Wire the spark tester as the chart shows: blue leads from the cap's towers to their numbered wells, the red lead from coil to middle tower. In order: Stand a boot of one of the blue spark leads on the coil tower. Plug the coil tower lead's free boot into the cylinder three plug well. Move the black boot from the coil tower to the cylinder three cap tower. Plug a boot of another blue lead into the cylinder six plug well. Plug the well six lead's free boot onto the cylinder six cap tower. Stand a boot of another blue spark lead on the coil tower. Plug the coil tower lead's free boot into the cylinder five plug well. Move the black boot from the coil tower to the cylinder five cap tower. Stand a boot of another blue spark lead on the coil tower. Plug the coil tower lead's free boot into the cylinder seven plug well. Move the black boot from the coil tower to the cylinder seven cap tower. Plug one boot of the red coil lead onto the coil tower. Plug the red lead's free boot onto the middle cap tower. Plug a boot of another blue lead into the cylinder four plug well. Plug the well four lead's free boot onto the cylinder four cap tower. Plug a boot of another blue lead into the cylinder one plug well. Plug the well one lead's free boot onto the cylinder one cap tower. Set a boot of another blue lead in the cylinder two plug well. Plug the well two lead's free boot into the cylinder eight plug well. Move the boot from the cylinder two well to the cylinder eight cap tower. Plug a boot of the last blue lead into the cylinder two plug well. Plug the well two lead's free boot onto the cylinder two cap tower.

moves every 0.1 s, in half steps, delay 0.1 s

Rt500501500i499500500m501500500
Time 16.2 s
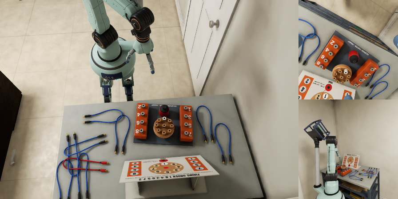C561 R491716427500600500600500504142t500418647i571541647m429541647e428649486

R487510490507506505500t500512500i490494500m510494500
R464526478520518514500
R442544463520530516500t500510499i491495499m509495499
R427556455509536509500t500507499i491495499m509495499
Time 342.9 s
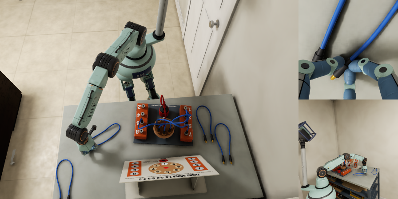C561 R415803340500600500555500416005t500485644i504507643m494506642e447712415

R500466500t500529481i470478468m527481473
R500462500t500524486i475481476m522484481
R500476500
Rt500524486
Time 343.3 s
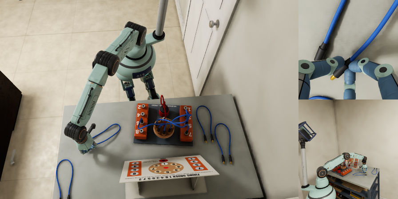C561 R415797340500600500555500416005t500485644i505507643m494506642e447709416

hold
hold
R502486500
R502472500
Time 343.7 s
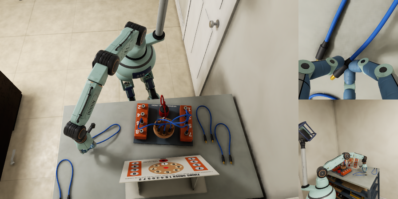C561 R415796340500600500555500416006t500484644i505506643m494506642e447709417

R506456503498500498500
R509442507498500496500
R511424507497502494500
R515412510497502492500
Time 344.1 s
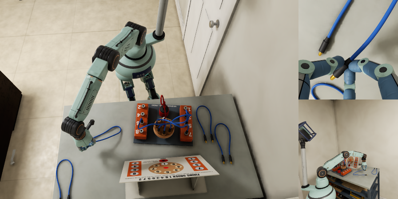C561 R416787341501600499555499416006t500484644i505506643m494506642e448703419

R521404512495504487500
R525396513494506483500
R526394517492506479500t500528483i471480471m525483476
R528392519490506475500t500531479i468478465m529481471
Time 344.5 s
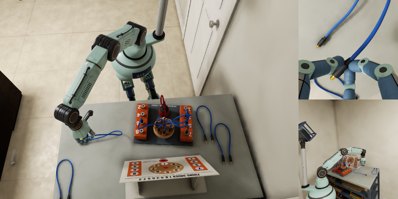C561 R422763343512599494551489415006t500484644i505506643m494506642e450692425

R530392519489508471500t500533476i466476460m531479466
R532392517489508469500
R532392517489508469500
R532394517489508469500
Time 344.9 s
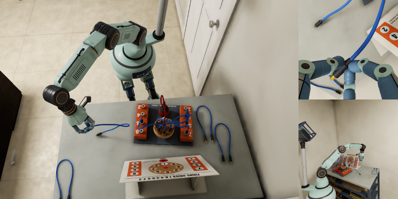C561 R429739347532594484542471414005t500485644i504506643m494506642e449682433

R532398517491506469500
R528406517493506471500
R521424514494504477500
R515444510494502483500
